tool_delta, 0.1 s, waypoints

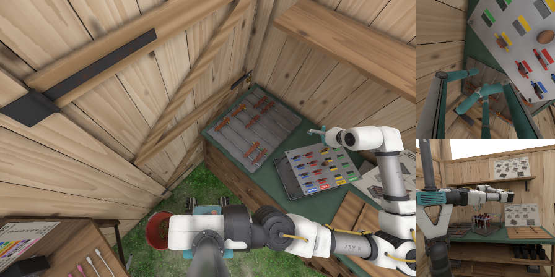R 533 802 376, 9 89 44, -83 31 -47, 52, tips 0 -26 199, -38 -22 122, -23 14 199. Base. Camera 1034, -1 91 42, 100 1 0

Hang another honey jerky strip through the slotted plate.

R440520527502501505499t500501500i500500500m500500500 B500500500
